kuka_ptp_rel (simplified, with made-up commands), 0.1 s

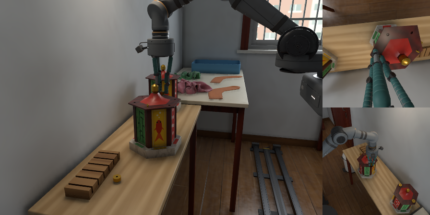R joints -16 24 44 71 -21 76 113, 657 -21 968, 0 1 -100, -61 80 1, 23. Torso joints 774. Base. Camera 393 907 1214, 26 -91 -31, -96 -27 -1

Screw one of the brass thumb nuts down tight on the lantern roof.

PTP_REL {A1 -1.57, A2 2.08, A3 0.28, A4 -0.57, A5 -0.06, A6 0.19, A7 11.15}
GRIP(16.8)
